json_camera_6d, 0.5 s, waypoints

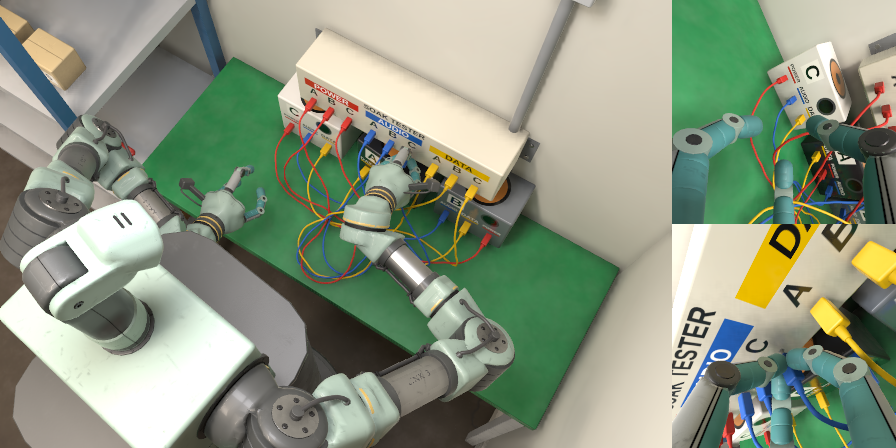R 138 -128 1288, 37 -55 75, -18 75 64, 4, tips 0 -5 144, 11 5 145, -12 4 145. L -185 -87 1364, 37 -59 72, 14 -73 -67, 45, tips 0 30 147, 26 -15 146, -26 -16 146. Base. Camera 1372, -3 -38 -93
{"right": {"position": [0.138, -0.128, 1.288], "rotation": [0.912, 0.369, -0.180, -0.175, 0.746, 0.642], "gripper": 0.004, "thumb": [0.000, -0.005, 0.144], "index": [0.011, 0.005, 0.145], "middle": [-0.012, 0.004, 0.145]}, "left": {"position": [-0.185, -0.087, 1.364], "rotation": [-0.920, -0.347, 0.183, 0.144, -0.732, -0.666], "gripper": 0.045, "thumb": [0.000, 0.030, 0.147], "index": [0.026, -0.015, 0.146], "middle": [-0.026, -0.016, 0.146]}, "base": [0.000, 0.000, 0.000]}

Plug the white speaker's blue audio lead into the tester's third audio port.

{"right": {"position": [0.143, -0.135, 1.291], "rotation": [0.912, 0.369, -0.181, -0.175, 0.746, 0.642], "gripper": 0.007, "thumb": [0.001, 0.006, 0.138], "index": [-0.015, -0.005, 0.126], "middle": [0.012, -0.007, 0.129]}, "left": {"position": [-0.185, -0.087, 1.365], "rotation": [-0.920, -0.348, 0.183, 0.144, -0.732, -0.666], "gripper": 0.045, "thumb": [0.000, 0.030, 0.147], "index": [0.026, -0.015, 0.146], "middle": [-0.026, -0.015, 0.147]}, "base": [0.000, 0.000, 0.000]}
